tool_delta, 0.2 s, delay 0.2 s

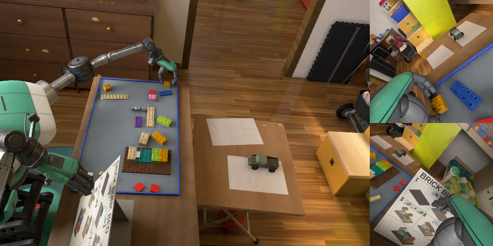R -240 789 504, 0 100 0, 100 0 3, 96, tips 15 -12 123, 21 106 124, 4 106 125, -13 107 122, -28 104 102. L 27 1003 1289, 0 100 0, -100 0 -3, 42, tips 15 -18 124, 24 -76 125, 6 -75 125, -10 -40 66, -22 -39 60. Base. Camera 1821, 8 71 70, 99 -11 0

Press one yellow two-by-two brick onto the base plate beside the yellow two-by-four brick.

R500500500 L500499517500500501499t500500500i500500500m500500500l500500500 B500500500
